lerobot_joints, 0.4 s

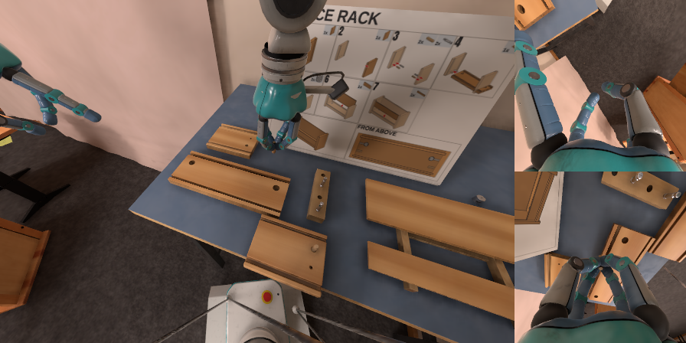R joints 79 28 -94 94 81 -68 -45, 402 -65 97, -1 -1 -100, -62 78 0, 3, tips 0 -6 122, 7 0 122, 0 10 123, -9 0 123. L joints 69 71 -83 110 -96 69 -132, 419 326 157, 1 0 -100, -100 10 -1, 10, tips 0 12 124, 96 0 109, 0 -11 123, -93 0 111. Torso joints 544. Base. Head -5 52. Camera 151 -7 331, 61 -5 -79, -9 -100 0
{"right_j1.pos": 79.1, "right_j2.pos": 27.8, "right_j3.pos": -94.2, "right_j4.pos": 93.9, "right_j5.pos": 81.0, "right_j6.pos": -67.8, "right_j7.pos": -45.0, "right_grip.pos": 2, "right_thumb_x.pos": 0.0, "right_thumb_y.pos": -6.1, "right_thumb_z.pos": 122.4, "right_index_x.pos": 6.8, "right_index_y.pos": 0.0, "right_index_z.pos": 122.4, "right_middle_x.pos": 0.0, "right_middle_y.pos": 9.8, "right_middle_z.pos": 122.7, "right_ring_x.pos": -8.8, "right_ring_y.pos": 0.0, "right_ring_z.pos": 122.5, "left_j1.pos": 68.6, "left_j2.pos": 71.3, "left_j3.pos": -83.5, "left_j4.pos": 109.8, "left_j5.pos": -95.7, "left_j6.pos": 69.5, "left_j7.pos": -131.9, "left_grip.pos": 8, "left_thumb_x.pos": 0.0, "left_thumb_y.pos": 12.0, "left_thumb_z.pos": 123.6, "left_index_x.pos": 95.8, "left_index_y.pos": 0.0, "left_index_z.pos": 108.8, "left_middle_x.pos": 0.0, "left_middle_y.pos": -11.3, "left_middle_z.pos": 123.2, "left_ring_x.pos": -93.0, "left_ring_y.pos": 0.0, "left_ring_z.pos": 111.3, "t1.pos": 543.7, "forward.pos": 0.0, "left.pos": 0.0, "turn_left.pos": 0.0, "pan.pos": -5.1, "tilt.pos": 52.0}

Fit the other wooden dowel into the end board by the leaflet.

{"right_j1.pos": 78.3, "right_j2.pos": 23.0, "right_j3.pos": -93.0, "right_j4.pos": 84.0, "right_j5.pos": 82.7, "right_j6.pos": -68.2, "right_j7.pos": -44.6, "right_grip.pos": 0, "right_thumb_x.pos": 0.0, "right_thumb_y.pos": 3.0, "right_thumb_z.pos": 117.2, "right_index_x.pos": -7.2, "right_index_y.pos": 1.0, "right_index_z.pos": 113.5, "right_middle_x.pos": -1.0, "right_middle_y.pos": -7.2, "right_middle_z.pos": 112.8, "right_ring_x.pos": 6.2, "right_ring_y.pos": 1.0, "right_ring_z.pos": 113.5, "left_j1.pos": 68.5, "left_j2.pos": 71.3, "left_j3.pos": -83.5, "left_j4.pos": 109.6, "left_j5.pos": -95.7, "left_j6.pos": 69.4, "left_j7.pos": -132.1, "left_grip.pos": 8, "left_thumb_x.pos": 0.0, "left_thumb_y.pos": 11.9, "left_thumb_z.pos": 123.5, "left_index_x.pos": 96.0, "left_index_y.pos": 0.0, "left_index_z.pos": 108.6, "left_middle_x.pos": 0.0, "left_middle_y.pos": -11.5, "left_middle_z.pos": 123.3, "left_ring_x.pos": -95.9, "left_ring_y.pos": 0.0, "left_ring_z.pos": 108.5, "t1.pos": 543.7, "forward.pos": -2.7, "left.pos": -0.2, "turn_left.pos": 0.2, "pan.pos": -5.2, "tilt.pos": 52.0}
